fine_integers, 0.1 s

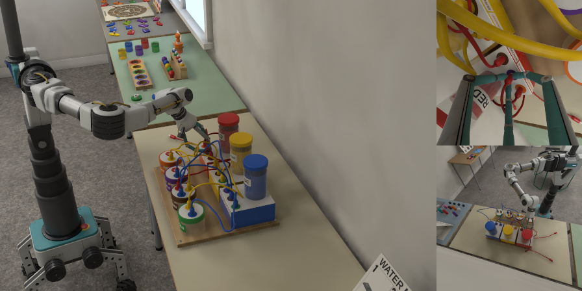R 610 -360 120, 49 -6 -87, -31 92 -24, 12, tips 0 -11 197, 12 7 198, -12 5 197. Base. Camera -43 -1941 1224, 34 77 -54, 91 -42 -3
61002,-35977,12024,-4930,25915,-2108,1228,0,-1102,19661,1181,696,19771,-1207,454,19714,0,0,0

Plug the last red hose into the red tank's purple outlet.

60930,-36081,11348,-4936,25982,-2097,2188,0,1046,18790,-1758,-1031,18277,1893,-1046,18314,-20,-10,-1
